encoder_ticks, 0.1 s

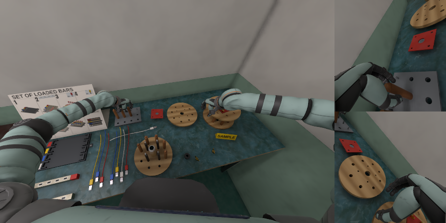R joints 69 64 -83 105 65 -51 68, 509 -199 172, 0 0 -100, 94 34 0, 42, tips 13 12 105, 20 66 105, 6 67 106. L joints 48 53 -59 70 86 -42 8, 575 298 85, 0 0 -100, -90 44 0, 26, tips 13 -20 104, 20 -59 105, 5 -59 105. Torso joints 384. Base. Head 3 49. Camera 81 4 663, 65 3 -76, 5 -100 0
2830,2776,1108,3245,2785,1463,2819,42,13,12,105,20,66,105,6,67,106,2598,2656,1372,2848,3029,1569,2140,26,13,-20,104,20,-59,105,5,-59,105,384,0,0,2048,2082,2601

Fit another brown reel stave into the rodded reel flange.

2830,2776,1108,3244,2786,1463,2819,43,13,11,105,20,67,105,6,67,106,2598,2655,1372,2847,3026,1570,2141,25,13,-22,104,20,-57,105,5,-57,105,384,0,0,2048,2081,2601
